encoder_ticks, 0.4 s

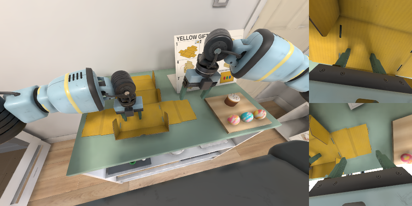R joints 117 53 -78 111 -87 96 -117, 483 -243 121, 0 7 -100, -7 -100 -7, 88. L joints 115 17 -94 93 -96 84 -106, 499 30 15, 1 0 -100, -5 -100 0, 59. Torso joints 357. Base. Head -12 50. Camera 206 -16 454, 63 -13 -77, -21 -98 0
3374,2648,1162,3312,1056,3139,711,88,3360,2239,974,3108,957,3007,842,59,357,0,0,2048,1911,2616

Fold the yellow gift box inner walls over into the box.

3373,2648,1162,3309,1056,3138,709,88,3353,2217,969,3088,951,3002,837,59,357,0,0,2048,1910,2616
